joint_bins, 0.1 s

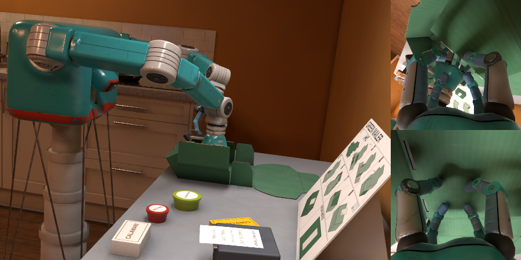R joints 89 25 -102 70 101 -62 18, 508 -89 13, -1 -1 -100, 75 66 -1, 50, tips 0 -36 122, 27 0 121, 0 27 121, -27 0 121. L joints 82 33 -77 83 102 -58 -33, 484 -9 121, -4 -49 -87, 4 87 -49, 41, tips 0 26 123, 28 0 124, 0 -28 123, -27 0 123. Torso joints 438. Base. Camera 548 -1447 433, -7 98 -21, 99 9 9

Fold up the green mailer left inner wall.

128 128 128 128 128 128 128 111 128 128 128 128 128 128 128 128 128 128 128 128 127 125 127 126 127 129 128 82 128 128 128 128 128 128 128 127 128 127 128 128 128 128 128 128
